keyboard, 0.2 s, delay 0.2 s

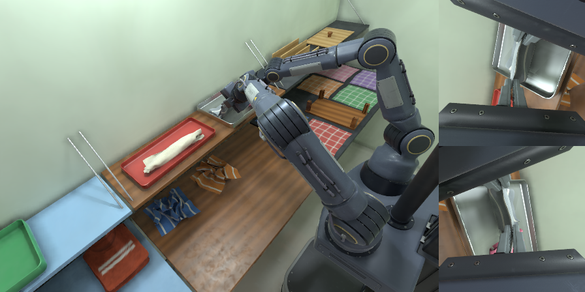R 27 581 932, -61 67 41, -41 -72 56, 4. L -33 581 870, -45 67 59, 58 72 -38, 3. Base. Camera 1013, -7 69 73, 100 10 0

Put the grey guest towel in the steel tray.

R> d7 f8 s7 k1 l1 x1 L> d7 f7 s7 l1
